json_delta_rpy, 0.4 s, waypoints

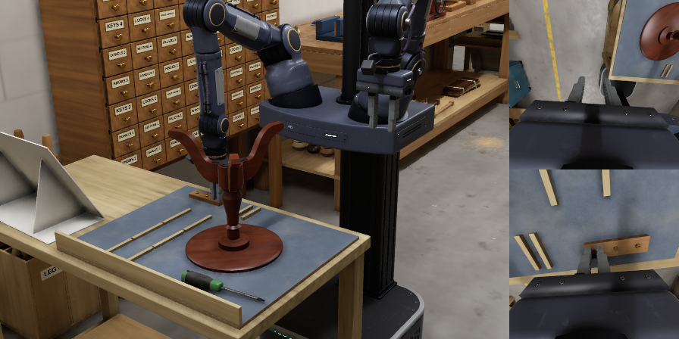R 355 -217 33, 0 0 -100, -6 -100 0, 10. L 439 356 378, 0 0 -100, 0 -100 0, 34. Base. Camera 1725 1027 848, -72 -58 -37, -62 79 -3

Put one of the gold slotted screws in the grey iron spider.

{"right": {"position": {"x": 0.1, "y": -1.0, "z": 6.5}, "rotation": {"roll": -0.2, "pitch": 0.1, "yaw": 0.0}, "grip": 0.00}, "left": {"position": {"x": 0.1, "y": 0.0, "z": 0.1}}, "base": {"forward": 0.2, "left": 0.1, "turn_left": 0.0}}
